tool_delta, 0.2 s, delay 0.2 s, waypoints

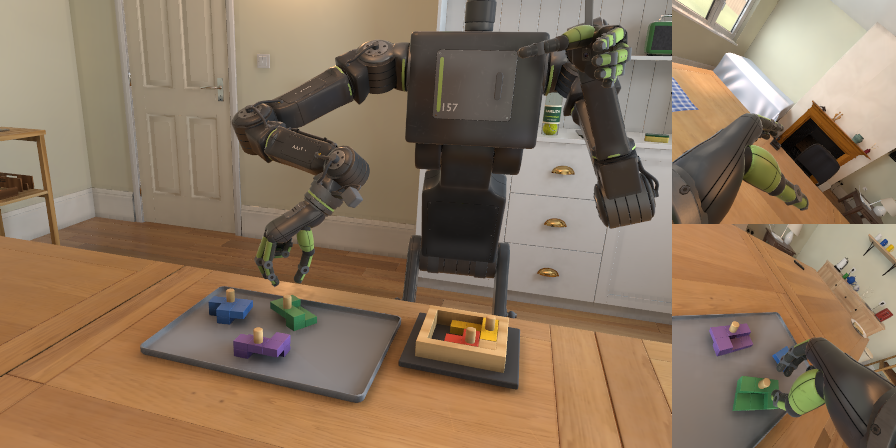R -83 379 882, -4 100 -1, -96 -5 -27, 27, tips 14 25 124, 24 68 125, 7 68 125, -10 40 66, -21 39 60. L 300 -12 744, -86 18 -49, -49 2 87, 96, tips 15 12 123, 21 -106 124, 4 -106 125, -13 -107 122, -28 -104 102. Camera 1226, 1 30 95, 100 -2 0

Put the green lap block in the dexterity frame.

R511500532500500499501t500500500r500500500l500500500 L500500500
